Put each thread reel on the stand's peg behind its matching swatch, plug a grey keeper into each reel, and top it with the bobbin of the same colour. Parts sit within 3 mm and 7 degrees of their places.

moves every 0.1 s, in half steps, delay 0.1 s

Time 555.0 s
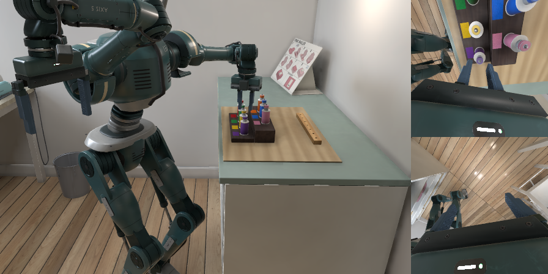C523 R428559406500600500441500419110e466517470 L538603568500600500592500462032e535565642

L497420565500500500540
L496430573500500500534
L495442572
L496454563
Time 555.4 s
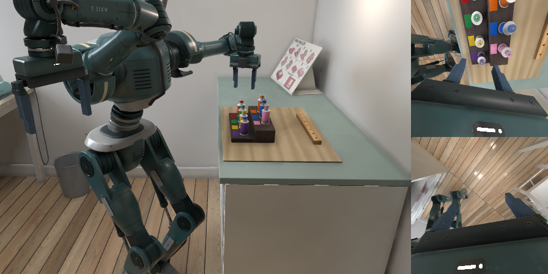C523 R428559406500600500441500419110e466517470 L538587582501600499592499462068e524555654

L498464551501500501500
L498474540
L499486525
L499494511
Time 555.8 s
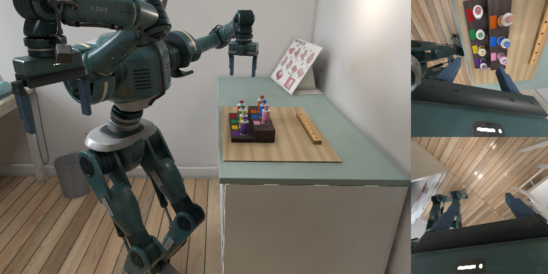C523 R428559406500600500441500419110e466517470 L537580591500600500592500462079e516551659

hold
hold
hold
hold
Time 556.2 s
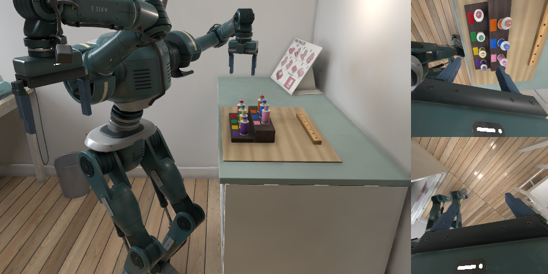C523 R428559406500600500441500419110e466517470 L537579593500600500592500462079e515551660

hold
hold
hold
hold
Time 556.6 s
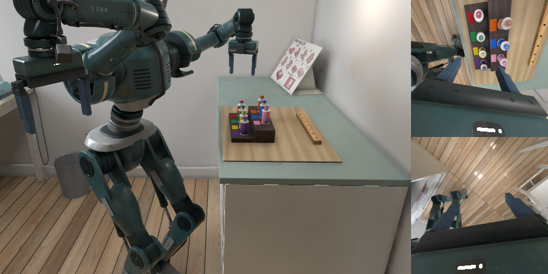C523 R428559406500600500441500419110e466517470 L537579593500600500592500462079e515551660

hold
hold
hold
hold
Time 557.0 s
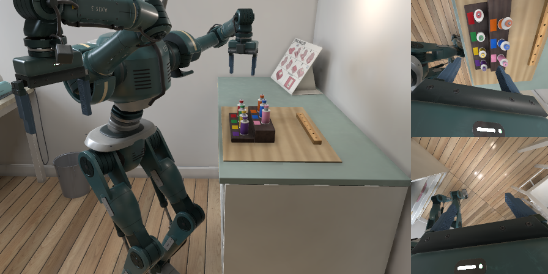C523 R428559406500600500441500419110e466517470 L537579593500600500592500462079e515551660

done
